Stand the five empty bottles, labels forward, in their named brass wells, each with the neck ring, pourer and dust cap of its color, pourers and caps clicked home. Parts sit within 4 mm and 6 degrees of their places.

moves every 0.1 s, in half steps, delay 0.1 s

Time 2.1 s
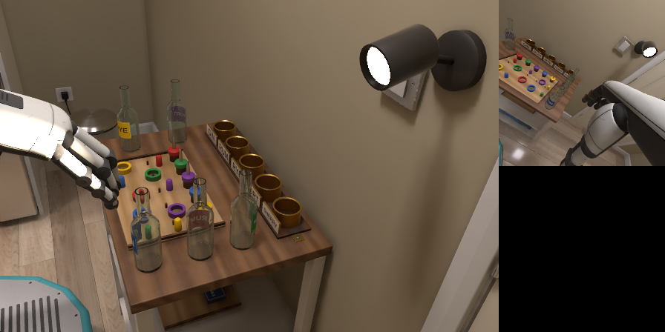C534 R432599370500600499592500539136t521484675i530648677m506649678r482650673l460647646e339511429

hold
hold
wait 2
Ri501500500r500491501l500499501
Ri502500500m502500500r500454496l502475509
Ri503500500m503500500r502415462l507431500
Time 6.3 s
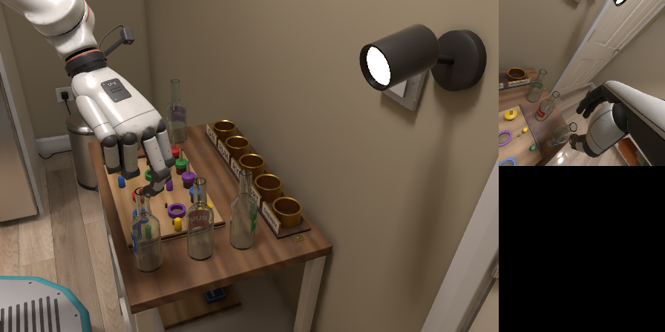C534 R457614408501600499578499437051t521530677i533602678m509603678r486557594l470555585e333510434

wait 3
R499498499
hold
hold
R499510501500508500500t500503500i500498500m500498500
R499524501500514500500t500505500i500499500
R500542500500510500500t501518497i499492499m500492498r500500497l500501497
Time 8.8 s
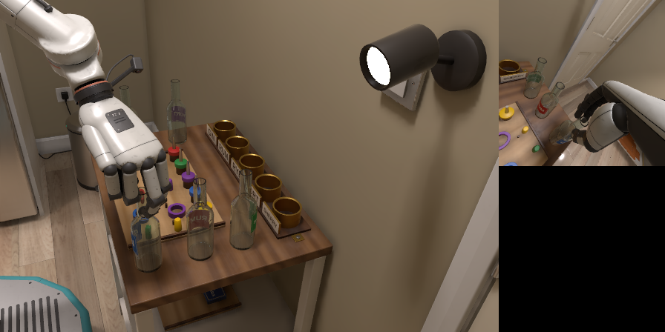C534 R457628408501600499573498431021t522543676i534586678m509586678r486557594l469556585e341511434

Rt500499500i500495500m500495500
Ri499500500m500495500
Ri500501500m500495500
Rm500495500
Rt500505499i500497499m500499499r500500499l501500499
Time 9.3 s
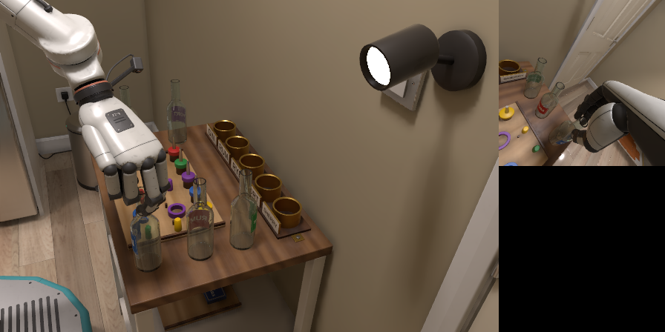C534 R457628408501600499573498431020t522541677i534585678m509580679r486557594l469556585e341511434

Rt500509498i499495499m500498498r500500496l501500497
Rt500511498i499495499l501500496
R500496500t500508498r500500496l501501496
R500478500r500500496l501501496
R500452503m499496498r500500496
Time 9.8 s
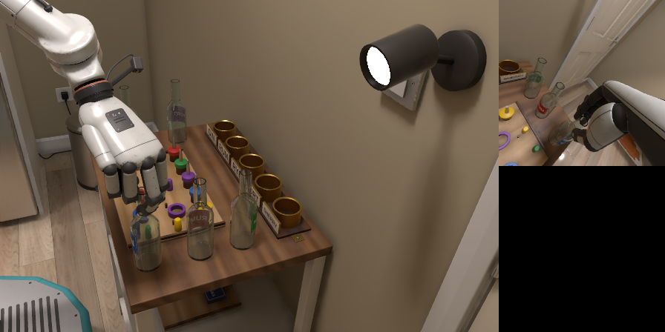C534 R457626408501600499572498431017t521544676i533583678m509581678r486557589l470557580e340511434

R502424510r500501496l500501497
R507410522500498500500t501508498i499495498m499495498r500501496l500501497
R512416549500494500500t501509498i499494498r500501496l500501497
R519436574500492503500r499501496l500501497
R525462591500492503500l500501497
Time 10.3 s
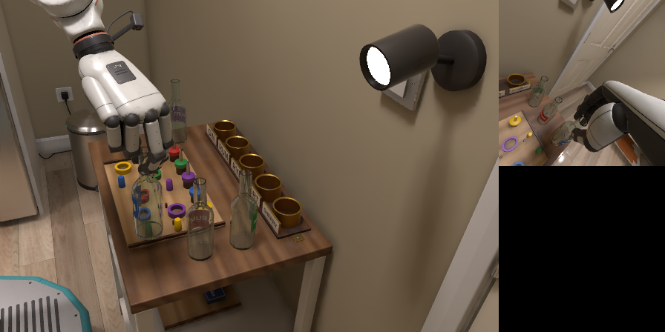C534 R460606418502600498575498433016t521544676i533582678m508579677r486558582l470558575e333510434

R528482599501492501500r499502498
R527492604501492501500
R525496602501490501500
R527494604503490500500r500502499
R525494602503490500500
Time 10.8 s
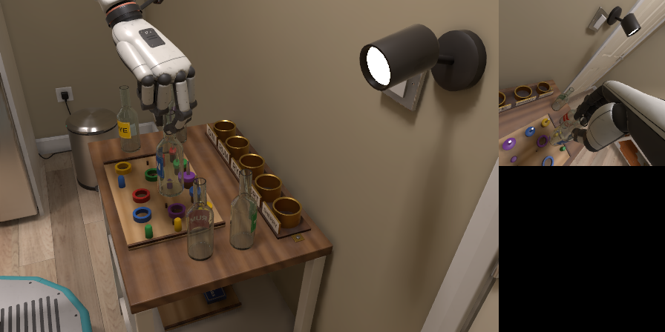C534 R467603446501600498580498440016t521544676i534582678m508579678r486560580l469559573e342511436

R525494602503490500500
R527494601501490499500
R527494601501490499500
R525494599503492500500
R525492602503492500500
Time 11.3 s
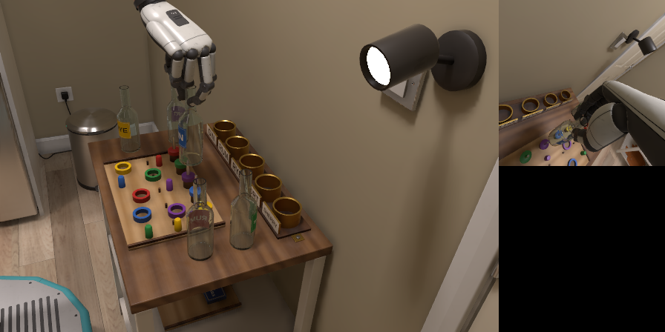C534 R474602474501600498584498446016t521544676i534582678m508579678r486561580l469559573e353513444

R527492601503490500500
R525492599503490500500
R525494599503490500500
R525492599501490499500
R527492601501490499500
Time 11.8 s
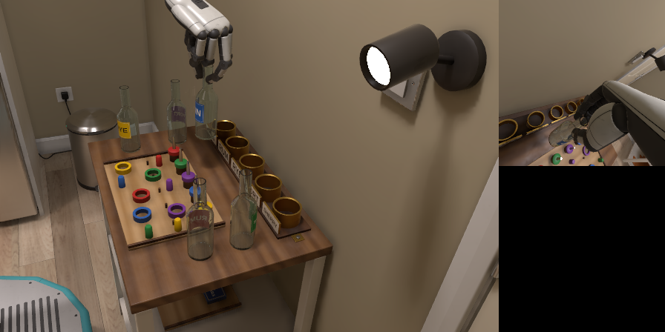C534 R482601503501600498589498454015t521544676i534582678m508579678r486561580l469559573e366519456

R525492602501492499500
R525494599503492500500
R525498597503490500500
R523508590504490498500
R517530570503494497500
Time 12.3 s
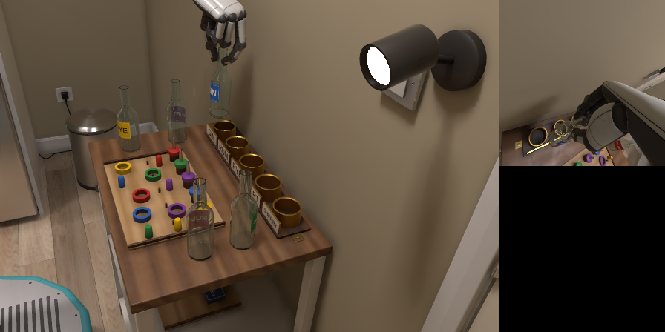C534 R489601530501600498592499461015t521544676i534582678m508579678r486561580l469559573e377531472

R512550546501496499500
R507554522
R503540506
R500520497
hold
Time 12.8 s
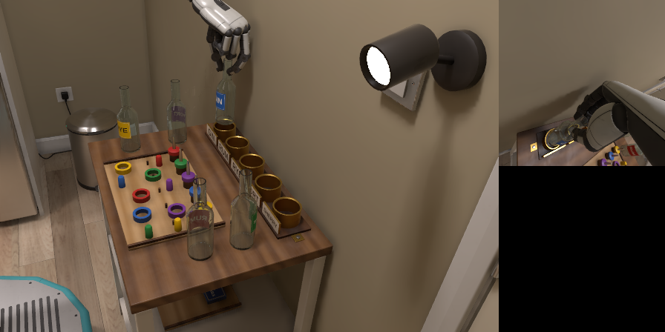C534 R491613538501600499593498463015t521544676i534582678m508579678r486561580l469559573e381537477

Rt500509498i499494498m500498499
hold
hold
hold
R500496494
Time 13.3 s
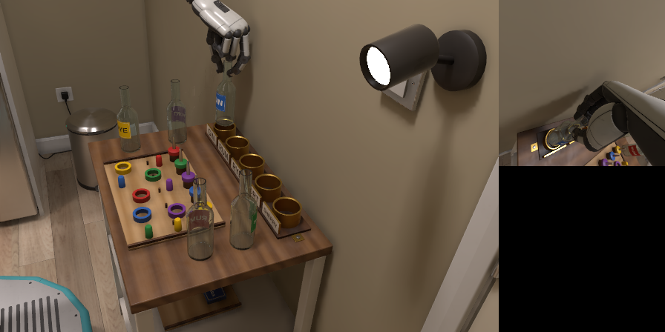C534 R491613537501600499593498463015t520544676i534582678m508580678r486561580l469559573e381536476

R500494494
hold
hold
hold
R498498496500504500500
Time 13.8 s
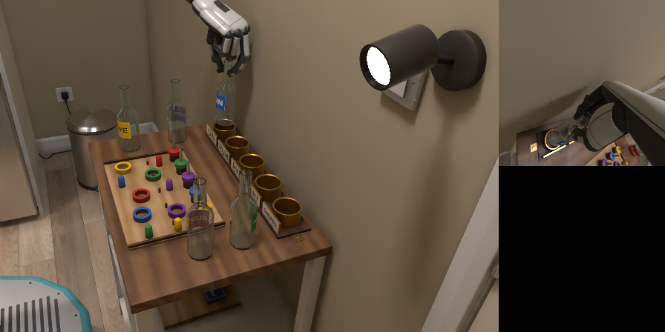C534 R491613537501600499593498463015t520544676i534582678m508580678r486561580l469559573e381536476

R499500499500508500500
R499500499500512500500
R499500499500512500500
R499500499500512500500t502509498
R499502499500512500500
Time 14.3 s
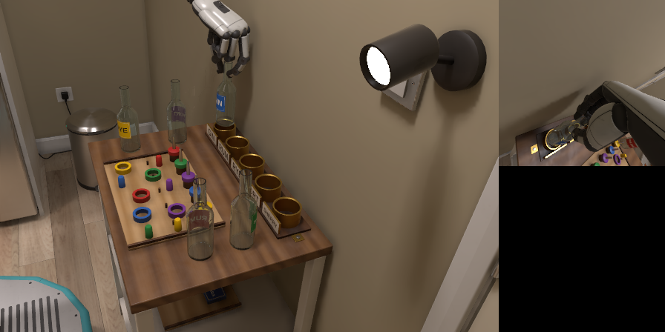C534 R491614537501600499589498454015t521544676i534582678m508580678r486561580l469559573e382539479

R499502499500510500500
R499498499500508500500
R499498499500506500500
hold
hold
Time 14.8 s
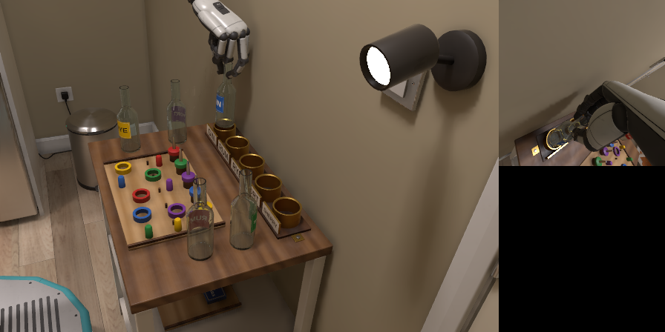C534 R491615537501600499585498448015t521544676i534582678m508580678r486561580l469559573e383542480

hold
R496498496500498500500
R496502496500496500500
R498512496
R498524496
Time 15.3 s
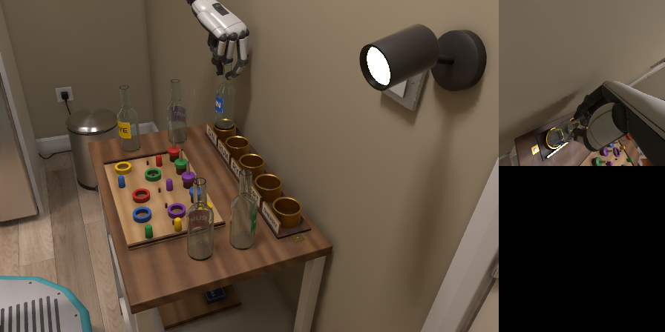C534 R490616537501600499586498449015t521544676i534582678m508580678r486561580l469559573e383541480

R497538494501500499500
R496538496t502509498i498493498
R496528496
R497518497
R500508497
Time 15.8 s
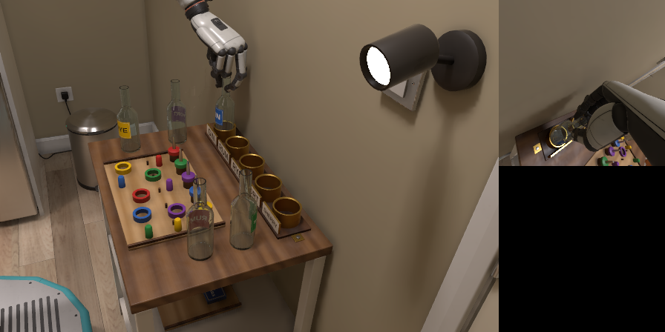C534 R490625537502600499586498449016t521544676i533582678m508580678r486561580l469559573e383541480

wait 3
Rt501505499i499496499m500499500
Rt501500500i500499500m500499500
Rt500499500i500501500m500501500
Rt500499500i500502500m500502500
Rt500498500i500503500m500503500
Rt500498500i500503500m500504500
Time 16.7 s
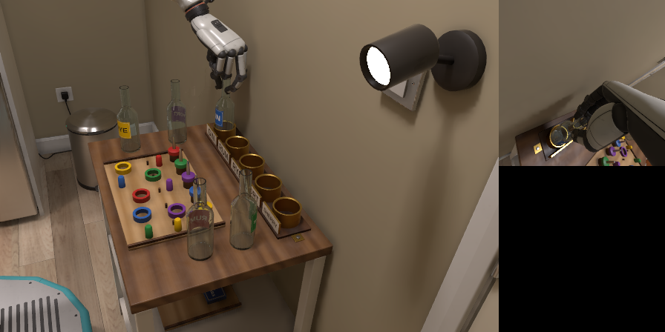C534 R490626537502600499586498449019t521542677i533584678m508581678r486561580l469559573e383541480

Rt500492500i500510500m500513500r500497504l500499502
Rt500486499i500515499m500517500r500496505l501497508
Rt500488500i500514500m500516500r500498509l500499506
Rt500495500r500499507l500499503
Rt500501500r500500506l500500502
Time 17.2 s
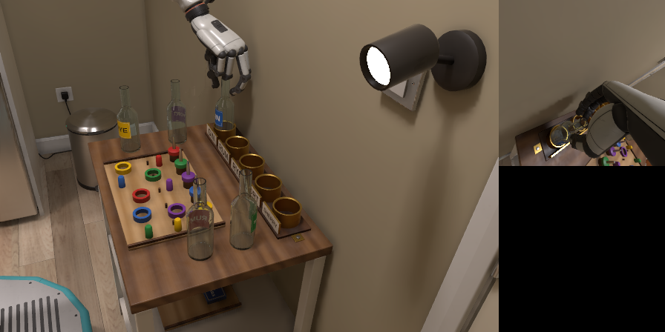C534 R490626537502600499586498449051t521528676i533601678m508600678r486557588l469557579e383541480

Rm501501500l501500502
R499486499r500500503l501500502
R499466499t500501500l501500502
R498444485500506500500l500500502
R497432462500514500500r500500501l500500502
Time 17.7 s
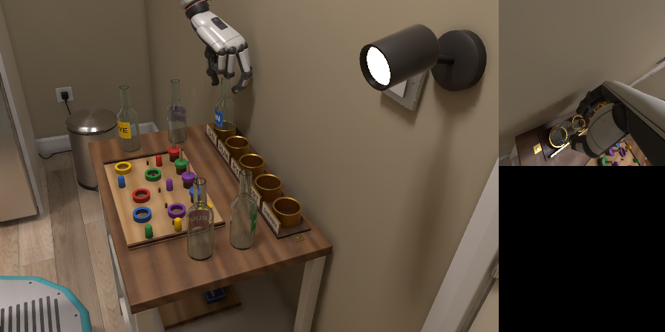C534 R490621537502600499586498449051t521530676i533602678m509602678r486557593l470557582e383540479

R496444439500522500500l500499502
R495468420500530500500
R493492407499536501500l501499501
R492500406500538503500
R493498404499538501500
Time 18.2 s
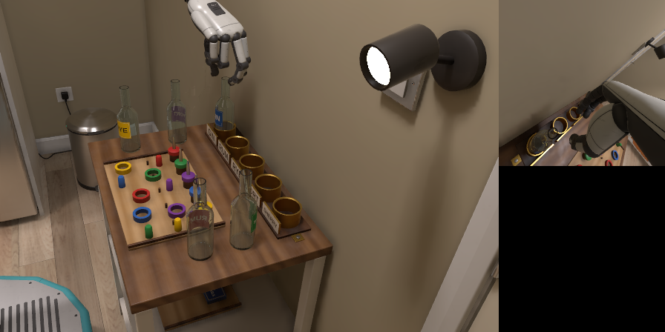C534 R489612518502600500570498429050t521530676i533602678m509602678r486557594l470555584e381534472

R493496401499536501500
R493498404499536501500
R493498404497538503500
R492498406497538503500
R493498404497538500500
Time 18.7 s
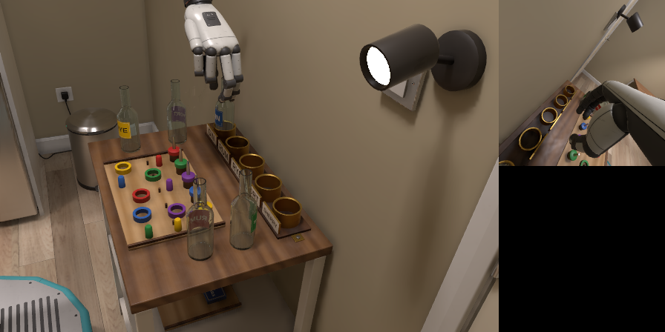C534 R487611492501600500541499409050t521530676i533602678m509602678r486557594l470555585e382531464

R492498406497536500500
R492500403497538503500
R493498404497538503500
R495498405499536501500
R493498404499538501500
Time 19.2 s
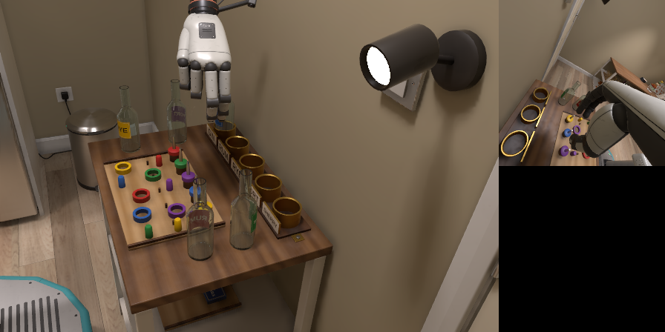C534 R486610467501600499508499400050t521530676i533602678m509602678r486557594l470555585e385530457

R492500403499538501500
R493498407499536501500
R493498404497536500500
R493498407496536502500
R492498406497538503500
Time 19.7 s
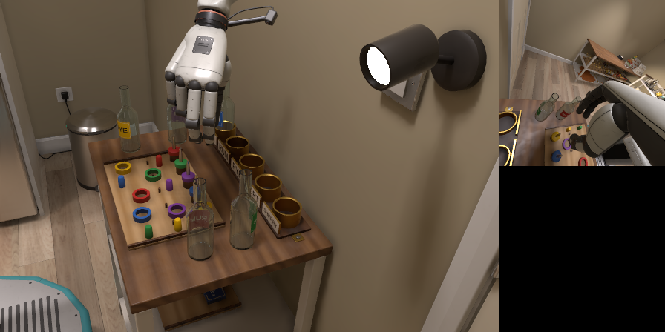C534 R484610441500600499473499404050t521530676i533602678m509602678r486557594l470555585e390531448

R493498410499536501500
R494498413500534500500
R494506429499528501500
R495520455499516501500
R496524480497506500500
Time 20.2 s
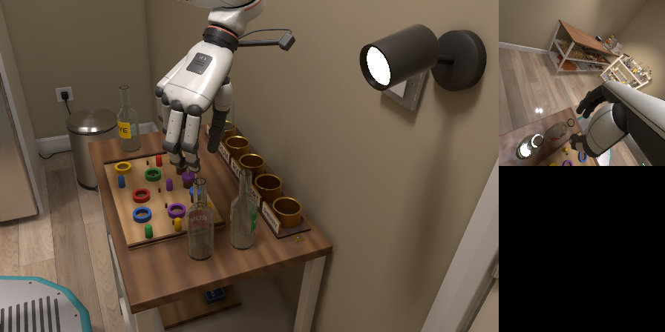C534 R483611419499600499445499417050t521530676i533602678m509602678r486557594l470555585e396535440

R497512494497502500500
hold
hold
R497498500
hold
R496498502
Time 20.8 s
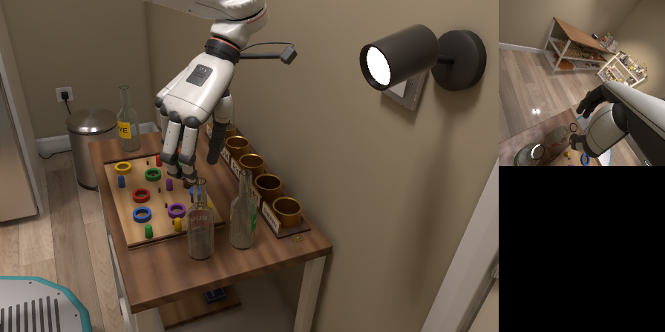C534 R483613417499600498444498417050t521530676i533602678m509602678r486557594l470555585e396536440

hold
hold
hold
R497516500501494499500t500504500i500496500m500496500
R496534499501490499500t500503500i500497500m500499500r500500499l500500499
R494548497500490500500t500501500m500499500r500500499l500500501
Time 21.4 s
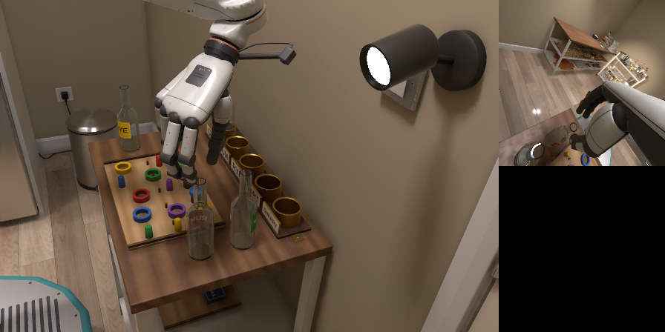C534 R482616417499600499446498416046t521532676i533600678m509600678r486557594l470555584e395535440

R496552499t500501500i500498500m500499500l500500501
R497548500t500504499i500497499m500497499r500500498l500500499
R497534500t501500500i500499500m499500500r500500501l501500500
R496516499t500503500i500499500m500499500r500500499l501500499
Rt500499501i500502500m500500501r500500501l500500501
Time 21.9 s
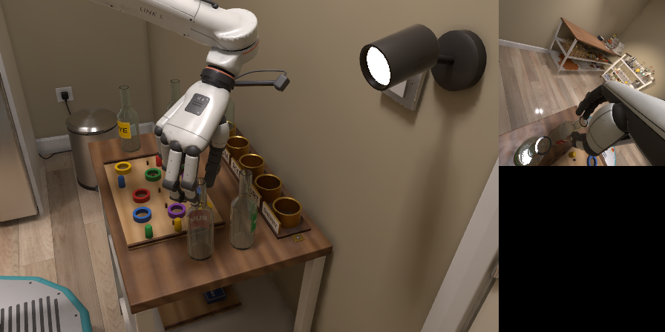C534 R482628417499600499449498414042t522535676i533597678m509599677r486557593l470555584e396536440

R499498499t500502500i500499500m500499500l500500499
Rt500499500i500501500l500500501
hold
hold
Rt500504500i500495500m500496500
hold
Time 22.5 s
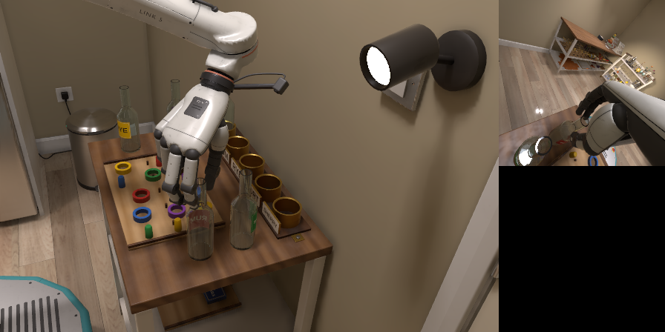C534 R482628417499600499449498414042t521535676i533598678m509598677r486557594l470555585e396536440

Rt500504500i500495500m500496500
Rt500503500i500495500m500496500
Rt500503500i500495500m500496500
Rt500503500i500495500m500496500
Rt500504500i500495500m500496500
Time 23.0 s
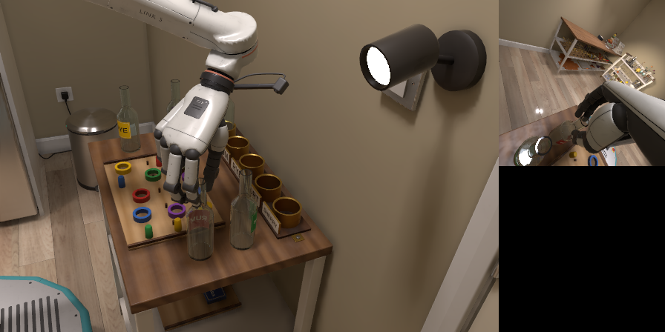C534 R482628417499600499449498414028t522541676i533589678m509591678r486557594l470555585e396536440

Ri500495500m500496500
Rt499504500i500495500m500496500
Rt499499500i500495500m500496500
Ri500500499m500496500
Rm500496501
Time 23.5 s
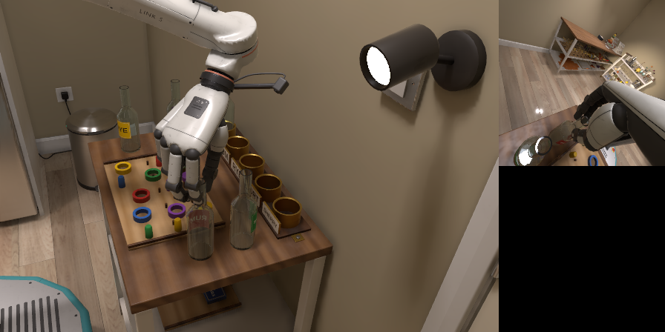C534 R482628417499600499449498414020t521542677i534582679m509585678r486557594l470555585e396536440

Rm500496500
Rm500495500
Ri500502501m500494500
Rt500503499i500501500m500500499l500500499
Rt501508499i500499500m500500499r500500498l500500497
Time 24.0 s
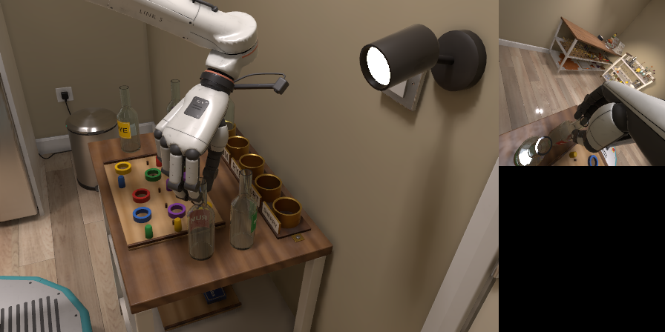C534 R482628417499600499449498414019t521541677i534585678m509578679r486557594l470555585e396536440

Rt501510498i500497499m500499498r500500496l501501496
R497486500m500497498r500500496l501501496
R499466501t500506499i499496499m500496498r500500496l501501496
R500438500r500500496l501501497
R500410500500498500500r500501496l501501497
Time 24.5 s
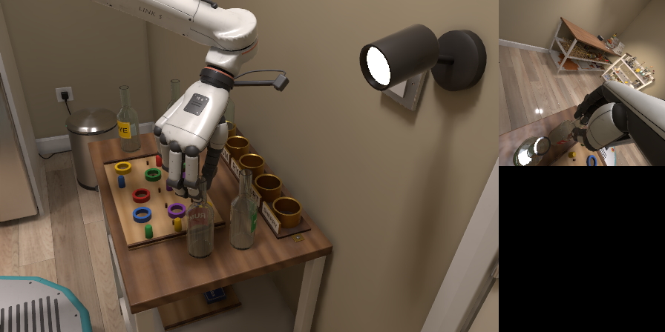C534 R482624417499600499449498414016t522545676i534585678m509580677r486557588l470557579e395535440

R499400510500494500500t500508498i499496499m500496499r500501496l500501497
R503400527500488500500t500509498i499495499r500501496l500501497
R508422545500478500500r499501496l500501497
R511452559500470500500r499501497l500501497
R511480567500466500500r499501497
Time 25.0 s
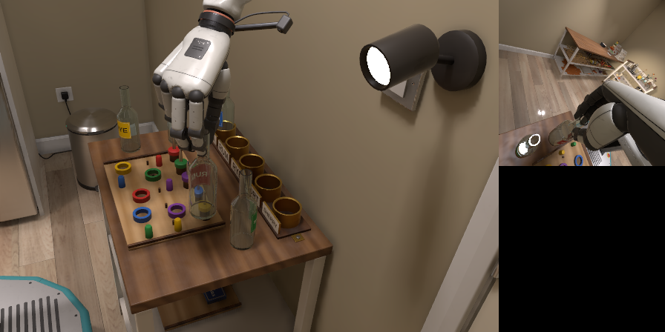C534 R483600424499600499461499408015t522545677i533584678m509579678r486558582l470558574e390530443

R510496569500464500500r500502498
R510502569500464500500
R510504569501464499500
R510504569501464499500
R510502569501464499500
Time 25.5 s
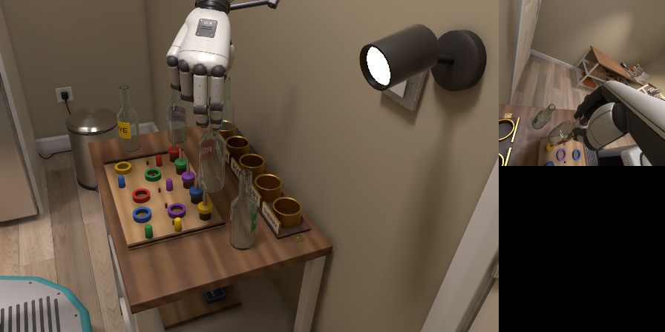C534 R487600444499600498494498400015t521545677i533584678m509579678r486560580l469559573e385528450

R510500569501464499500
R510502569503464497500
R510502569503466497500
R510502569501464499500
R513502569501464499500
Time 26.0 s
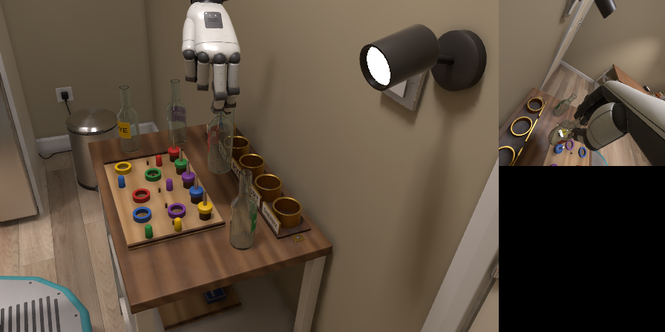C534 R490602464500600498528498404015t521545677i533584678m509579678r486560580l469559573e381527455

R513502569503464500500
R511502570503464500500
R510504569503464497500
R511504567503464497500
R511502567504464498500
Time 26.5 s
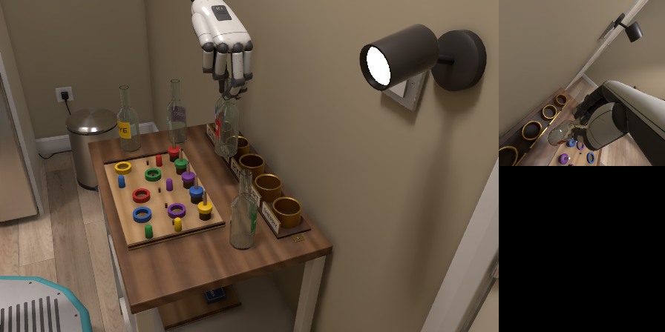C534 R494603483500600498559498419015t521545677i533584678m509579678r486560580l469559573e380527460

R513502569504464498500
R513502569501464499500
R513502569501464499500
R511502567504464498500
R511508565504466498500
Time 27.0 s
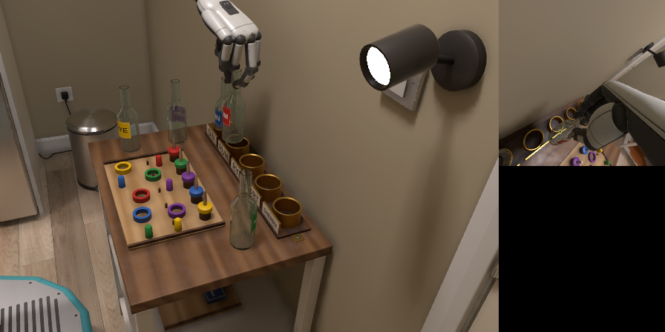C534 R497605503500600498583498444015t521545677i533584678m509579678r486560580l469559573e380529464

R511518562503468497500
R509528546503474497500
R504534520504488498500
R500530503
R500514497503500500500
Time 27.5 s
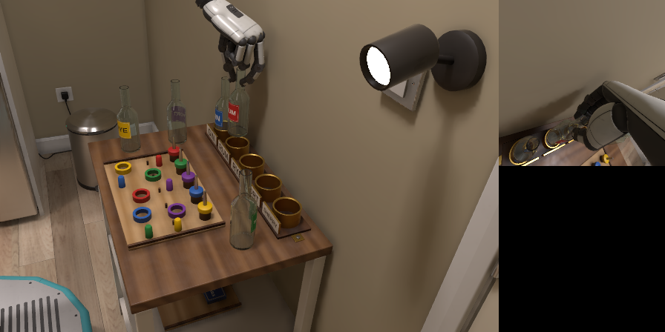C534 R500612515501600499593498463015t521545677i533584678m509579678r486560580l469559573e381531466

R500498497
hold
hold
hold
hold
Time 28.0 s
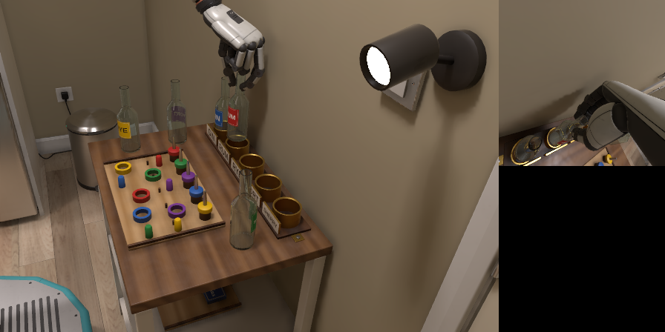C534 R500613515501600499593499463015t521545677i533584678m509579678r486560580l469559573e381531466

R500496494
hold
hold
R499498499
hold
